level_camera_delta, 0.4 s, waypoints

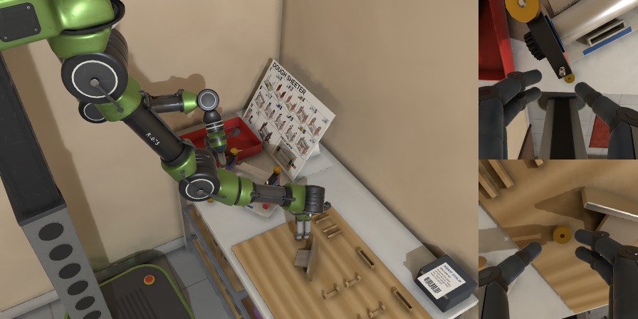R 191 1163 900, -1 100 1, 7 1 -100, 39, tips 0 -29 146, 12 27 147, -12 27 147. L -80 1077 1116, -1 100 2, 41 2 -91, 39, tips 0 28 145, 12 -27 147, -12 -28 146. Base. Camera 1223, 0 69 73, 100 0 0

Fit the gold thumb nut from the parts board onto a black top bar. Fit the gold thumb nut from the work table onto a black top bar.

R501508498499500500499t500499500i500500500m500501500 L476564474500442500501t500500500i500500500m500500500 B500500500
